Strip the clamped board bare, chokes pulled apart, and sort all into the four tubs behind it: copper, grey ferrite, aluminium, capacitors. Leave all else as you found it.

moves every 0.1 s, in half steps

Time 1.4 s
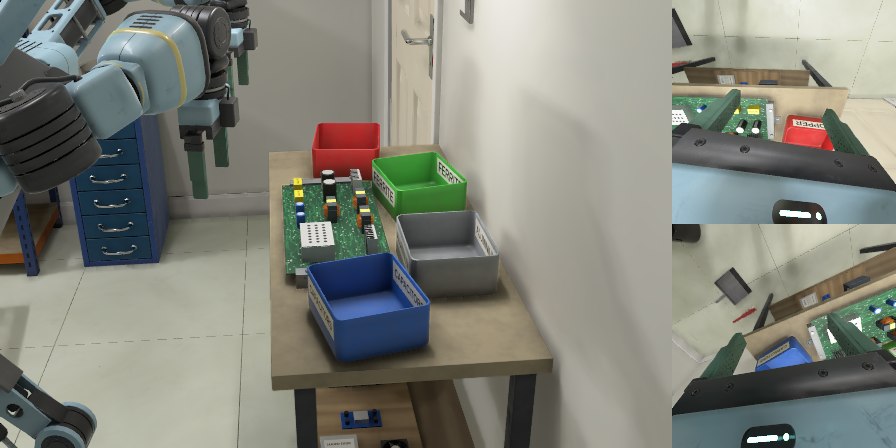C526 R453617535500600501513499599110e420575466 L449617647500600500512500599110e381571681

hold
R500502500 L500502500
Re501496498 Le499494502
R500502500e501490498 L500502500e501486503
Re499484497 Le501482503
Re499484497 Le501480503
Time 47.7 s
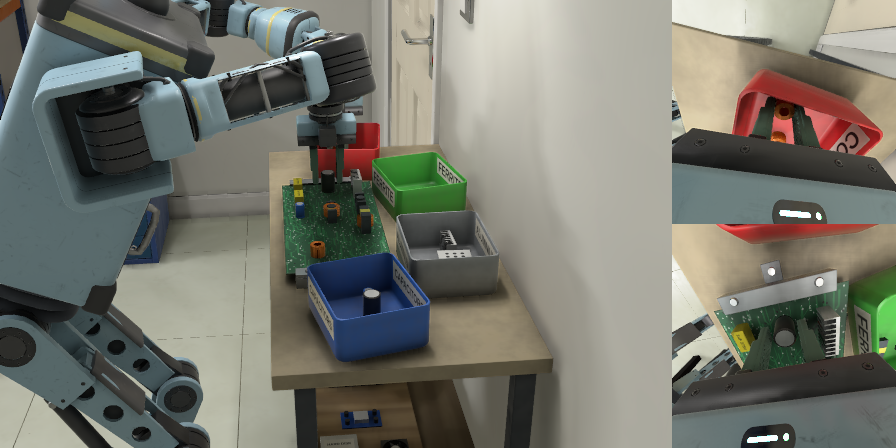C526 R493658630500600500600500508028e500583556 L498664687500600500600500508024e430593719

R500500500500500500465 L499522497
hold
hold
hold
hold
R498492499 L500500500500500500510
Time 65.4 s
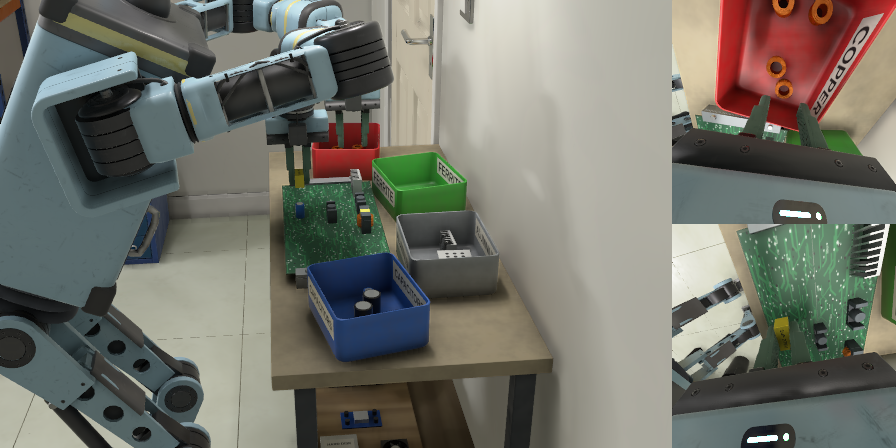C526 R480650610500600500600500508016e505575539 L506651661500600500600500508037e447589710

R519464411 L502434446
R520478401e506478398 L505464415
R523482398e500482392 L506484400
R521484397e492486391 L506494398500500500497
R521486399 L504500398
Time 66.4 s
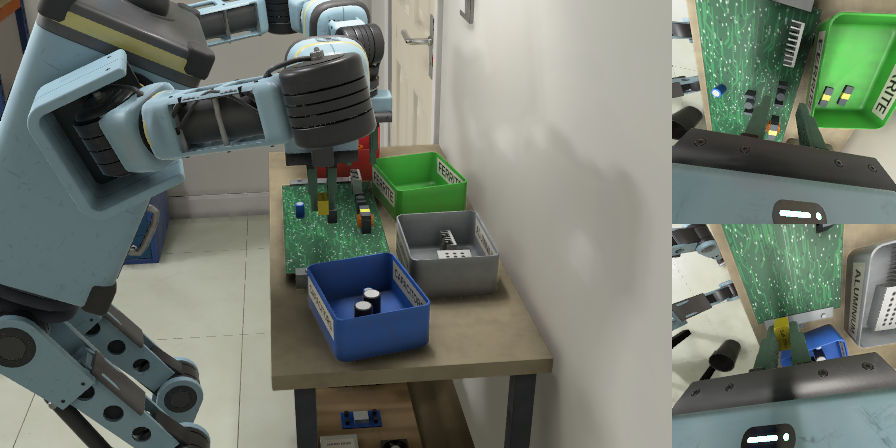C526 R493638553500600501600500509016e497570479 L509641608500600500600500508034e473583679

R521484399 L506504398e534496415
R521488399 L507512403
R522500402 L505532421
R519518409 L502552446
R513554439 L500554475
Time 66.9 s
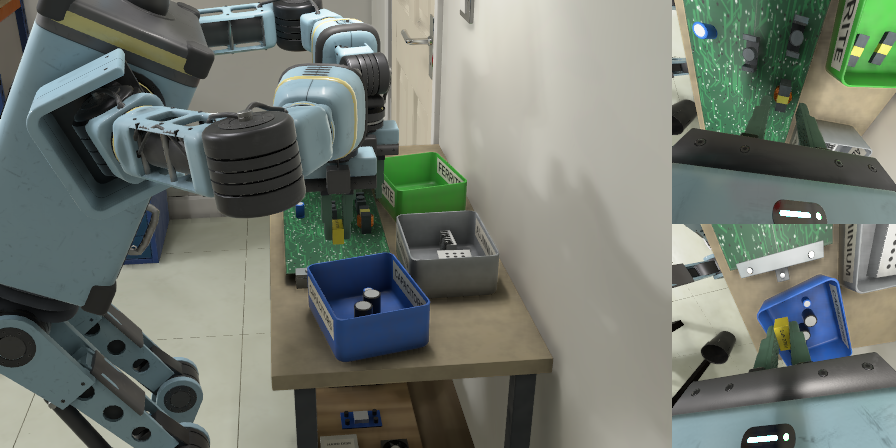C526 R499639527500600501600500508016e478579454 L510649587500600500600500508034e481587659

R506586472e488532487 L500546494
R502594494e509526503 L501532503
R502588501e511528506 L499520502
R500574500e513520507 L500510500
R498556499e510516508 L501504498500500500466
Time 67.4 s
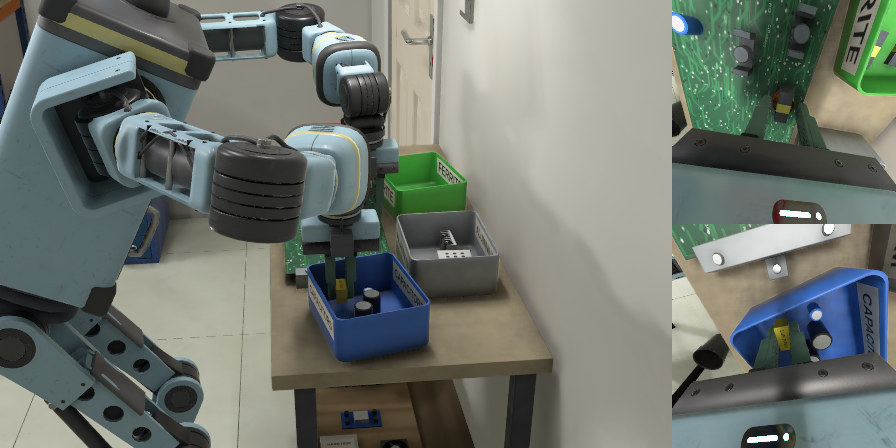C526 R500662525500600500600500509016e478587453 L510656587500600500600500508033e481592658

R500534500 L500500500
R500520500
R500512500
hold
hold
hold
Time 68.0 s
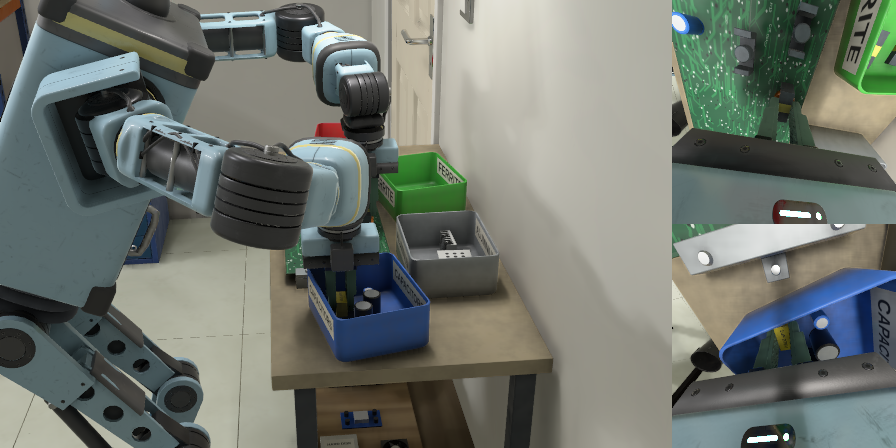C526 R500666525500600500600500508016e479589454 L510656587500600500600500508015e481592658

R500498500500500500510 L502494501
R500496500500500500509 L502486501
R500486500 L502478501
R499470502 L500472500
R499450502 L498464499e498472499
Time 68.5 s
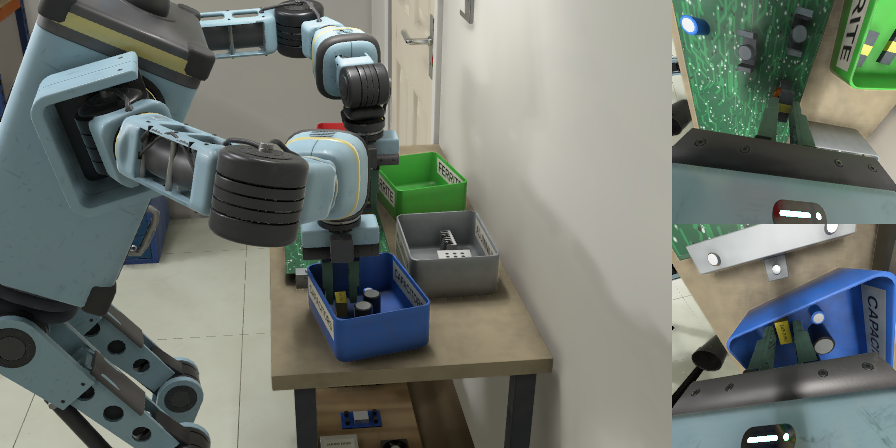C526 R499662525500600500600500508025e479588453 L510651587500600500600500508015e481590658

R499432502 L502448505
R500418506 L516446527
R495416520 L528456554
R488436551 L541476576
R482468581e563462562 L546502586
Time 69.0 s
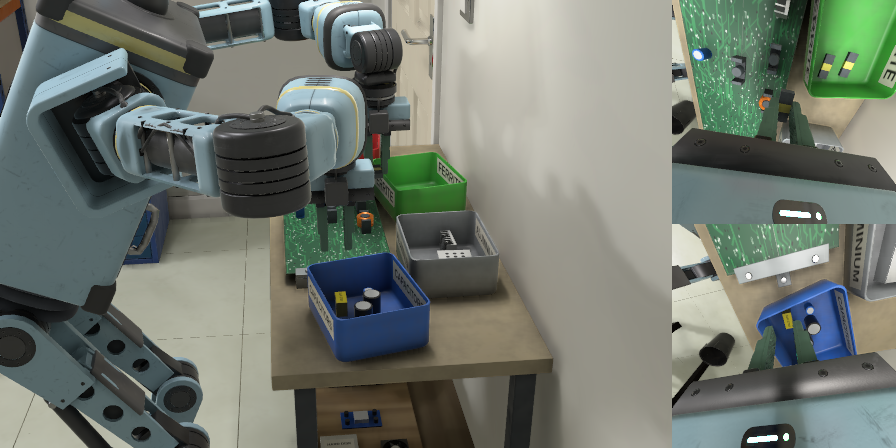C526 R497642532501600500600499509025e480580455 L517641600500600500600500508015e479583665

R479492595e574462584 L548516591e484506552
R479502596499502502510e573472594 L548518591
R478506598e568480596 L549516589
R476510598502500501500e559484604 L547522589
R478508598 L548528587503500499500
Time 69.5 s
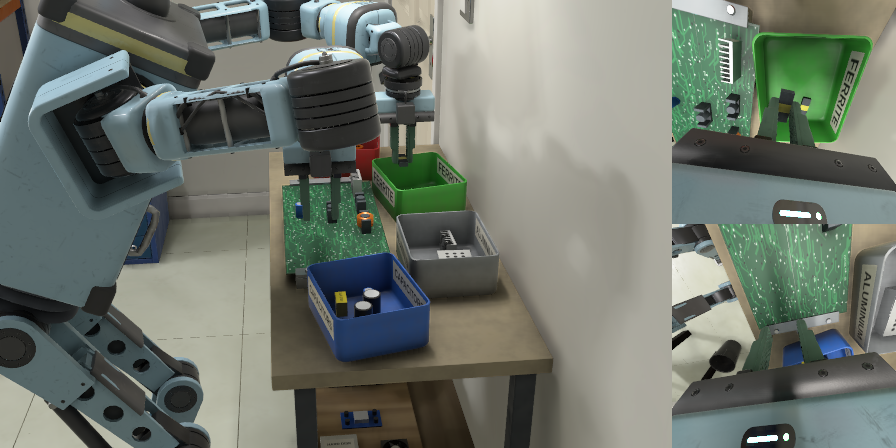C526 R491643559500600500600500508035e499572482 L530646625500600499600500508015e475586677

R476508598 L543540581
R476508598 L531558556
R477508596 L515570529
R478508598e517498608 L505568510
R479512596e509500607 L501554503
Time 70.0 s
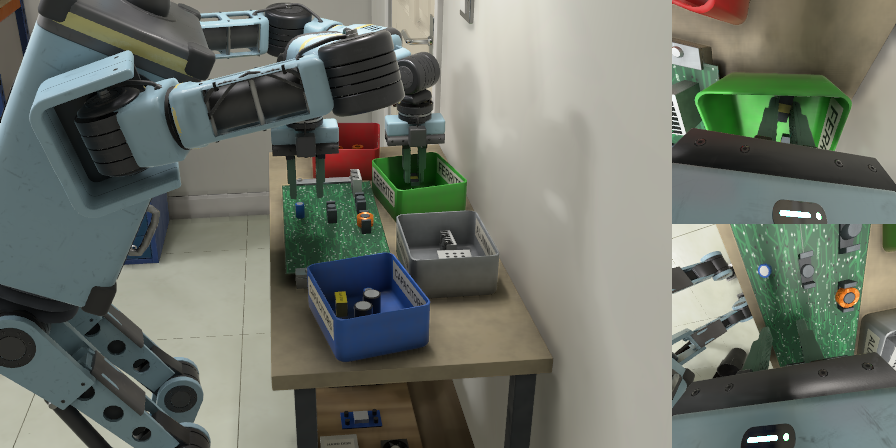C526 R484646586500600500600500508035e507572512 L536662636500600500600500508015e474595679

R479524588 L500536500
R481538578 L501522498
R488550551 L501508498
R495556521
R499548504
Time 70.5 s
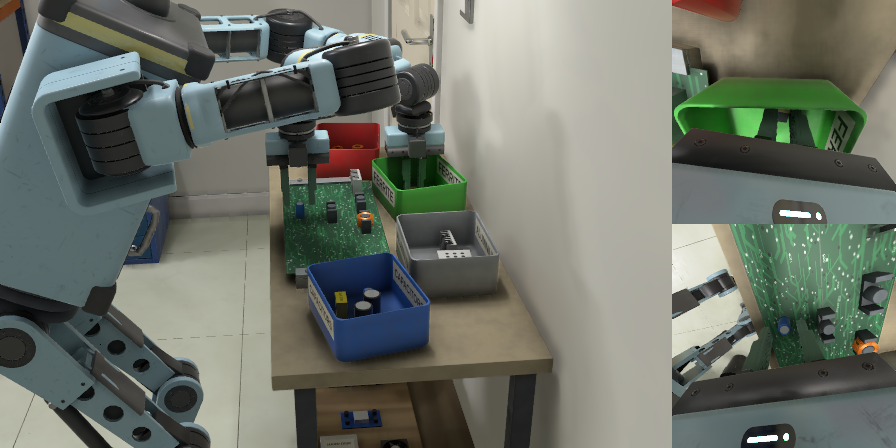C526 R481658601500600500600500508035e508579532 L536666636500600500600500508015e474598679

R500534500
R500518500
R500508500
R500504500
hold
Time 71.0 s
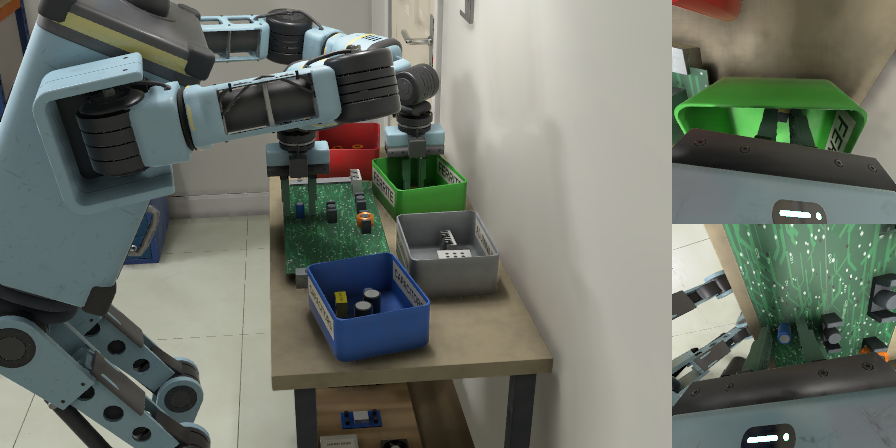C526 R481662601500600500600500508035e508582533 L536666636500600500600500508015e474598679

hold
R500500500500500500466
hold
hold
hold
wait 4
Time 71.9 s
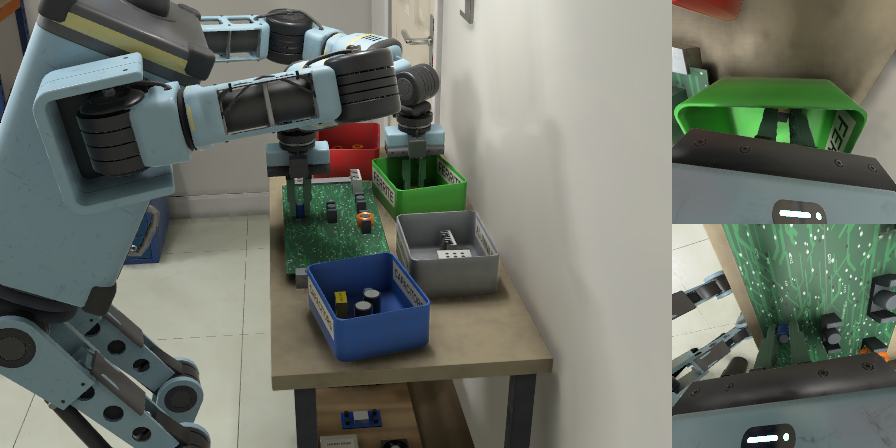C526 R481662601500600500600500508015e508582533 L536666635500600500600500508015e474598679

R498492499 L500500500500500500510
R498484499 L500500500500500500509
R498476499
R501474498e496476499 L498496499
R503464499e495470496 L500486500
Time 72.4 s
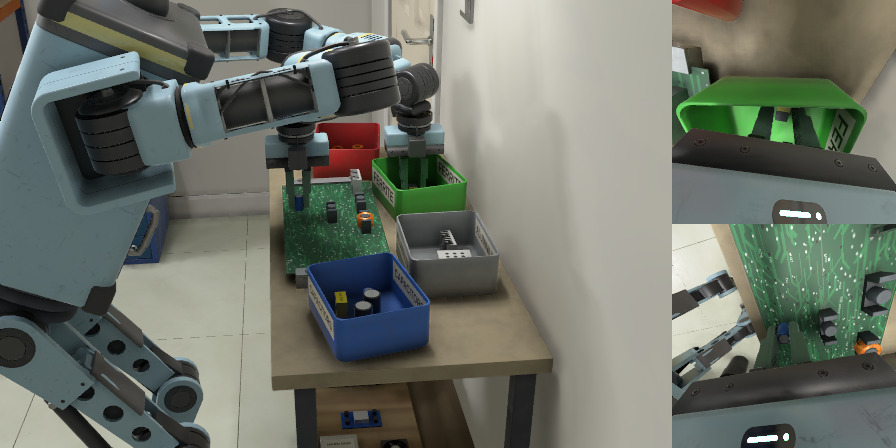C526 R481657600500600500600500508015e508579532 L536666635500600500600500508024e474598679

R504448495e498468489 L500470500
R511442470 L500448500e500472506
R521446442 L496434494e501464504
R531460420 L486422467e501458498
R534488404 L467444437e504470489
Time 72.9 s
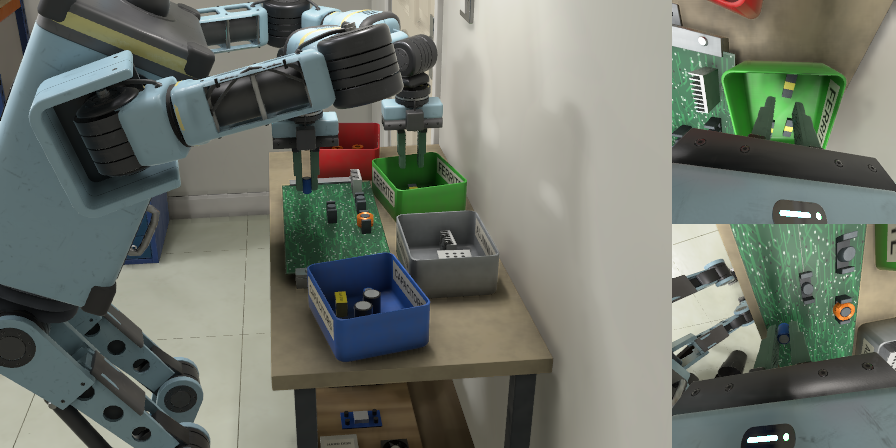C526 R486644587500600501600500508015e507571517 L533650631500600500600500508024e474590680

R537498401 L457462419e510476478
R537502401 L452482409500500500524e513486470
R535502400 L450492406e515494463
R537500401 L450492406e518496455
R537502401 L448496407e517494453
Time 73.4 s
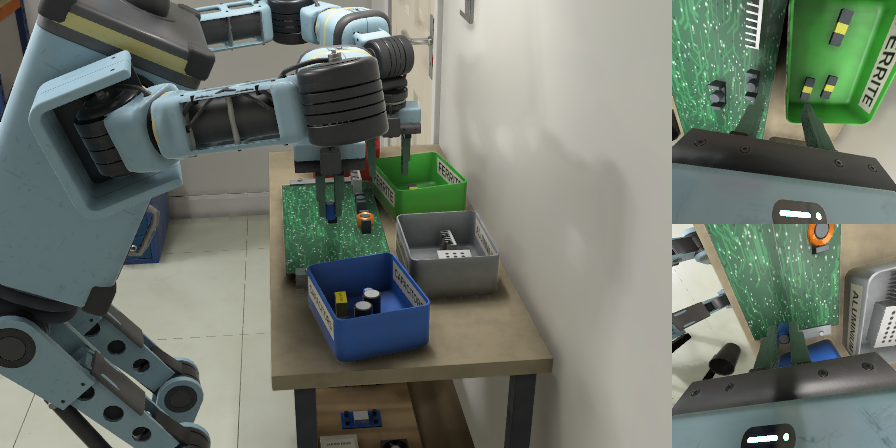C526 R496644559500600501600500508015e501573487 L520646606501600501600499508048e477586671

R535502400 L448498407e516496448
R535500400 L454514414e515504446
R537500401 L459534424e514520450
R537502401 L474552453497500501500e509530467
R537502401 L490562481e503532486
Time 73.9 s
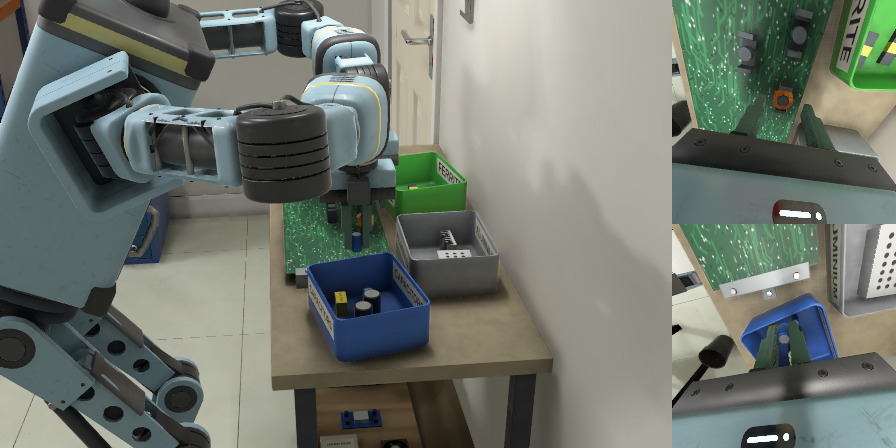C526 R507645532500600501600500508015e485579461 L510654587500600500600500508048e481589658

R537500403498500499500 L499550497
R537504403 L500536500
R535516402 L500522500
R533530412 L502510501500500500460
R521556442 L502504501500500500460
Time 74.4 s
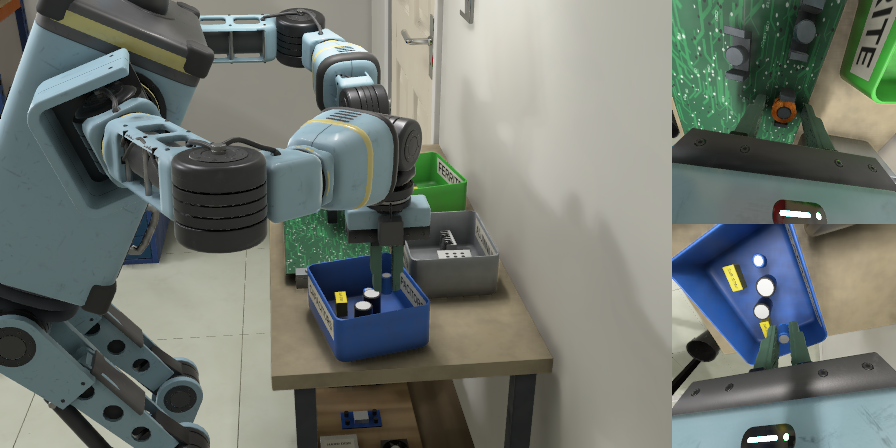C526 R516648508500600500600500508015e469585447 L510661587500600500600500508048e481594657

R510574472 L501502503500500500460
R505570491 L499500502500500500466
R500556500
R499538502 L501496503
R500522500 L501490503
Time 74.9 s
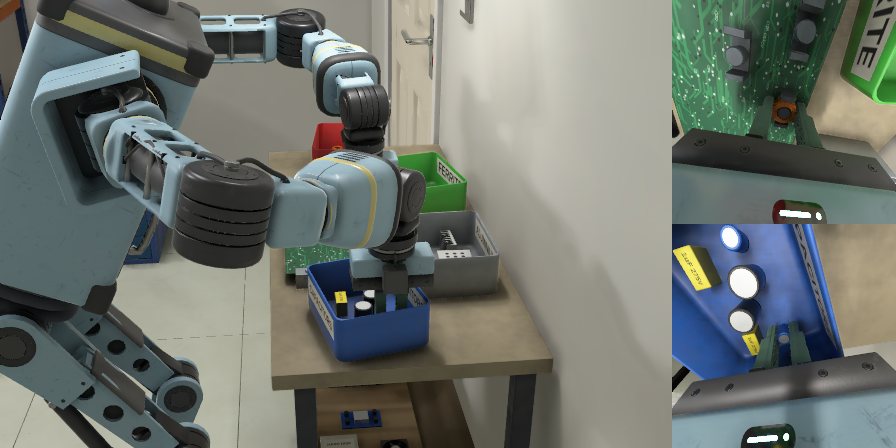C526 R517665504500600500600500508015e470590447 L510661587500600500600500508028e481594657

R499510502 L501480503
R499502502 L501470503
L500474500
hold
L500500500
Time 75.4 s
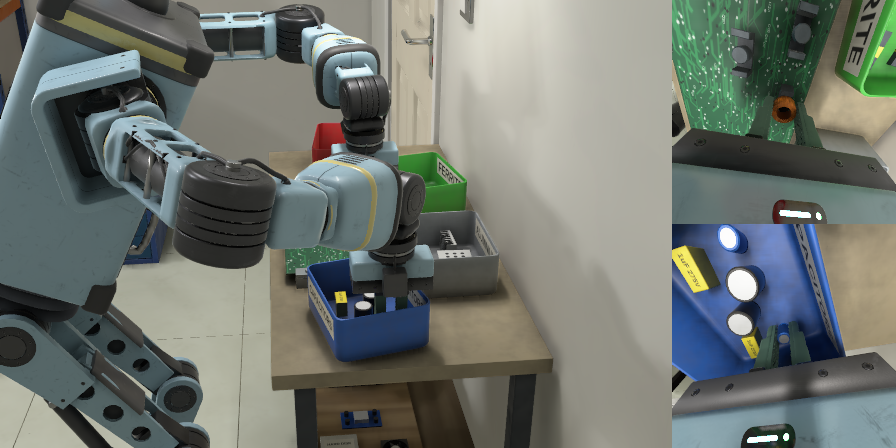C526 R517666505500600500600500508015e470590447 L510657587500600500600500508028e481592658

hold
R500498500500500500510 L500498500
R500500500500500500509 L500488500
R500498500 L500474500
R500486500 L501456504
R500468500 L500444513
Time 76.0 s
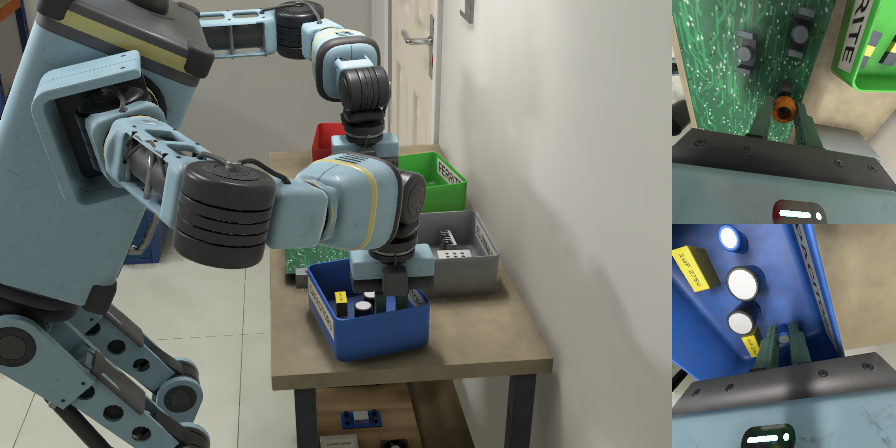C526 R517664505500600500600500508015e470590447 L511652587500600500600500508028e481590658

R500448500 L498448542e490466539
R500432506500498500500e497480497 L495464575e480470567
R498430531 L493484593
R498436561500498500500 L494498600
R493464585499498502500 L493510604
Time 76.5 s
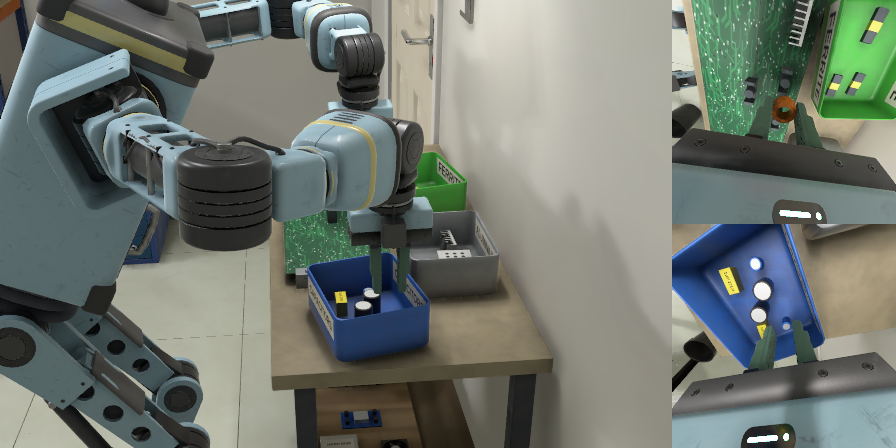C526 R517648511501600500600499509024e472585449 L509644607500600499600500508028e475585676

R493484597500498500511e566472553 L494508602
R493496604500498500500e571472563 L494506602e454500575
R493498604e571478570 L494506602502500501500e453500568
R493500604500498500500e566480576 L494506600e446504568
R494502602e562482581 L494508600e443502565
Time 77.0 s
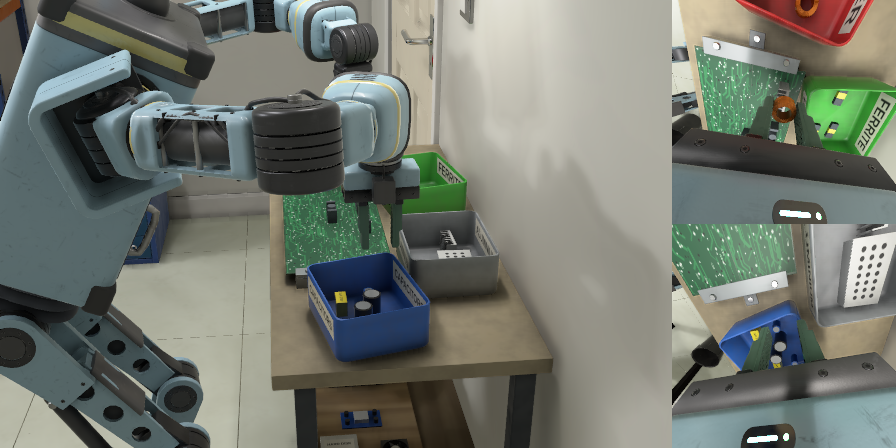C526 R515646536500600500599500511035e491578467 L507646632500600500600500508028e462586697

R493502604502498501500e557488586 L492508601
R491500603e550490588 L494506600
R492500601500498500500e545494590 L494508600
R494500602e539496594 L494508600
R493500604501498498500e532496596 L494514600
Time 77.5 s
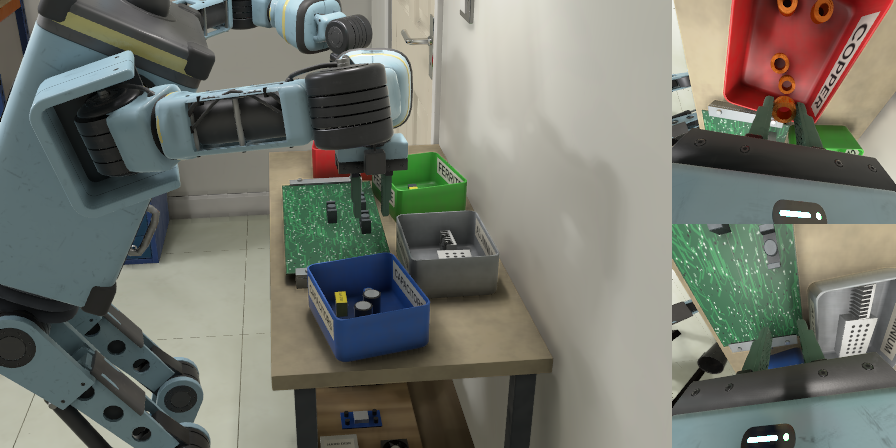C526 R512646567500600499599500512035e504575493 L505648663500600500600500508028e445587711

R493500604e525496598 L493528593
R493500604502498501500e519500598 L495548568
R493500604502498501500e514502598 L499564540
R492502601500498500500e507504600 L498566516
R494500602 L501550504
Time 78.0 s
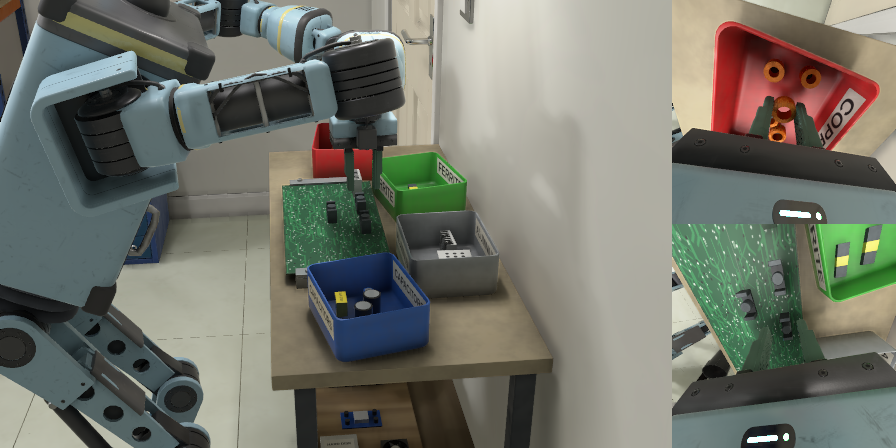C526 R510646596500600500599500514035e508575521 L504661679500600500600500508028e438593716

R494502602500498500500 L498534499
R494502602 L500520500
R493510599503498499500 L500510500
R493520591
R494536564501498498500
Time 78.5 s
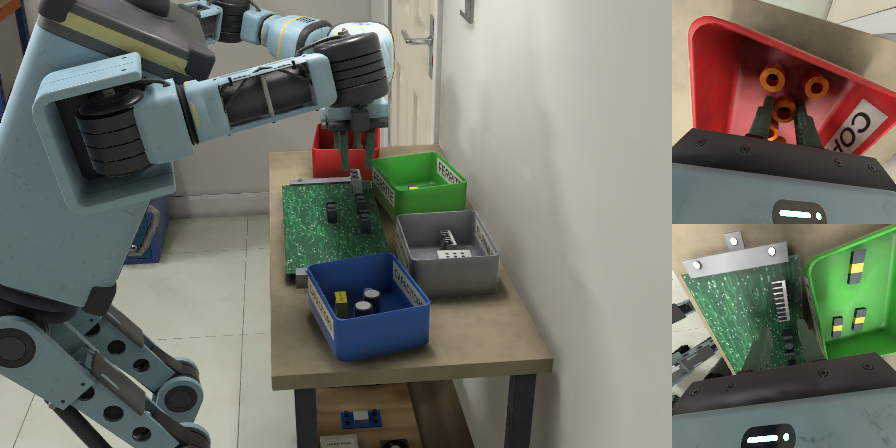C526 R507648623500600500599500516035e504581547 L503667679500600500600500508028e438595715

R497550537
R501546515500498500500
R501534503
R501520498
R498510499
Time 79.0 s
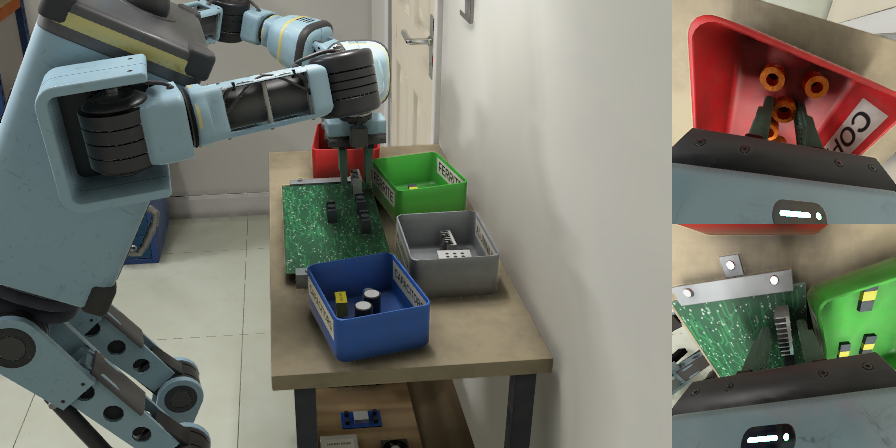C526 R507658628500600499599500517035e502587553 L503667679500600500600500508028e438595715

R500504500
hold
hold
R500500500500500500465
hold
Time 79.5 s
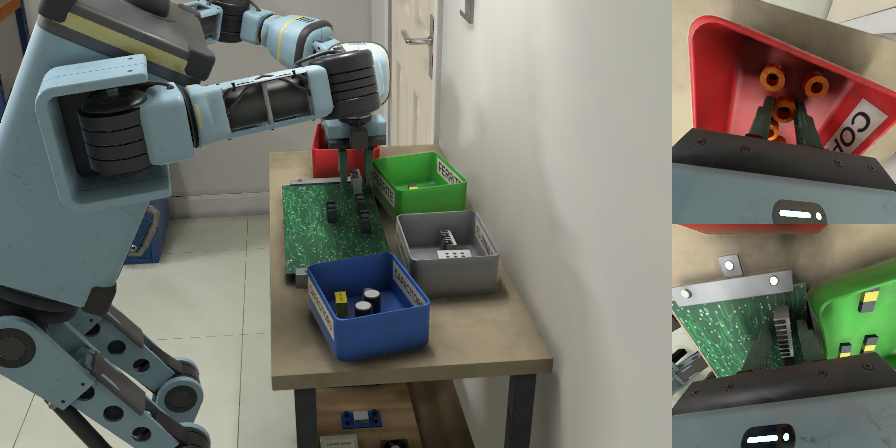C526 R507659628500600500599500517031e502587553 L503667679500600500600500508028e438595715

hold
hold
hold
hold
hold
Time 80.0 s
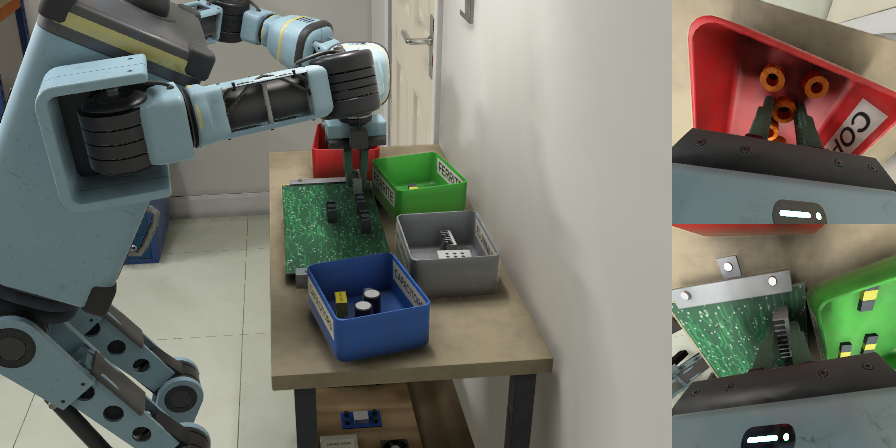C526 R507659628500600500599500515017e502587553 L503667679500600500600500508028e438595715

R498492499 L500500500500500500510
R498484499 L500498500500500500509
R498474499 L500486500
R498462499 L498468499
R499456497500500500500 L499450497500502500500
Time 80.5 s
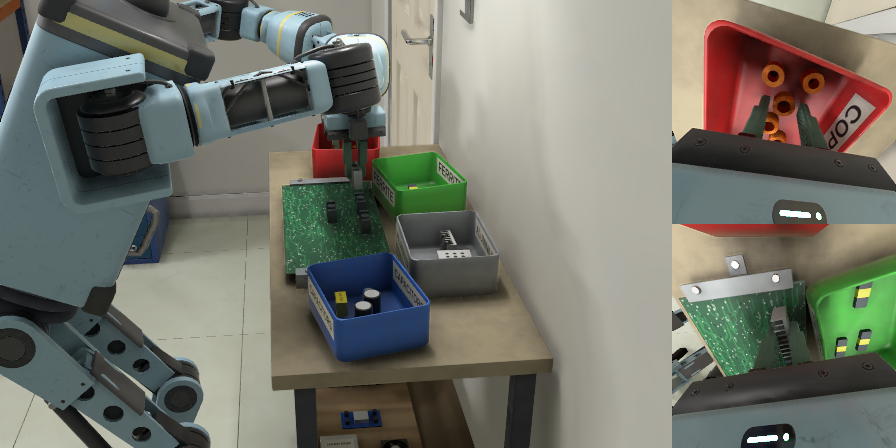C526 R507654628500600500599500517016e502585553 L503662679500600500600500508037e438594716

R504446495 L501438492
R514436471500502500500e507456468 L503436467500504500500
R526434444500504500500 L503442437
R536450417 L505462413500504500500e546478472
R540468404500504500500 L507482403499504502497e555486464
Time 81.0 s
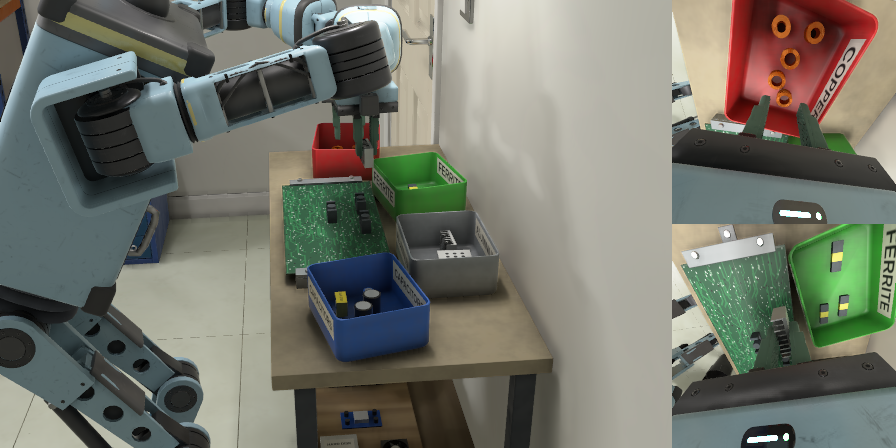C526 R513638614500600500599500514016e505575541 L505648664500600500600500505035e443588713

R542478400 L507492401e560494457
R544478399499502502500 L507496403500502500500e559492453
R542480398499502502500 L505496402500504500500
R542480398500504500500 L506496400
R542480400 L507494401500502500500
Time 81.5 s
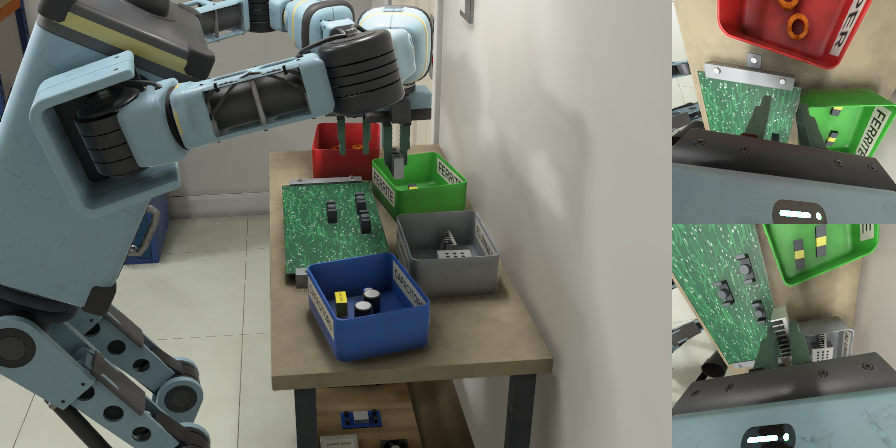C526 R525633587500600501599500511016e507572514 L507647636500600500600500502034e459587699

R542482400498502499500 L507494403498504499500e552494438
R541496402497504501500 L505496402498504499500e549492433
R538516410 L506500405
R526556439500502500500 L506518411500504500500
R511590474500502500500e503536484 L505538425
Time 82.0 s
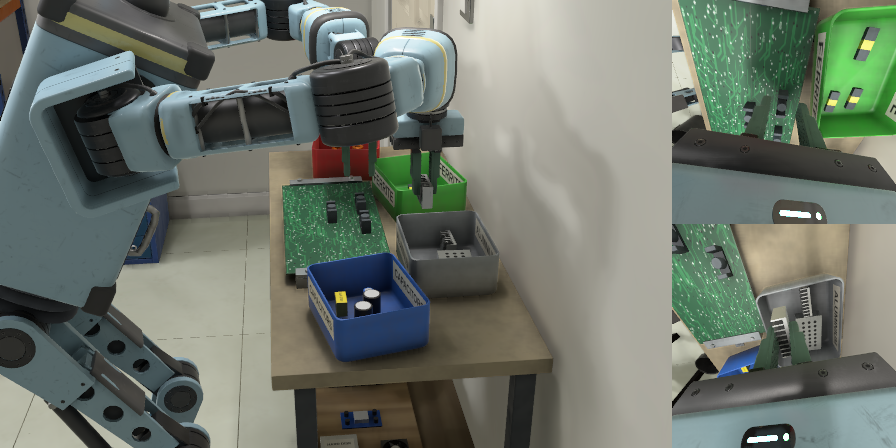C526 R534639565500600500600500509016e505575494 L509649611500600500600500499034e473587681

R502602494 L503554456
R499594502 L500558487e508526484
R499578502 L500548500
R500558500 L498534499
R500540500 L498520499
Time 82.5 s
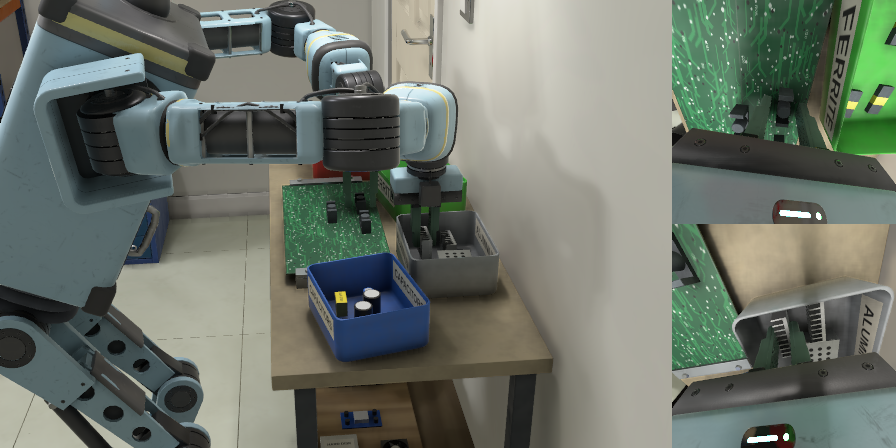C526 R534661565500600500600500509016e507586496 L509661607500600500600500499034e476594675

R500522500 L500508500
R499510502
hold
L500500500
L500500500500500500466
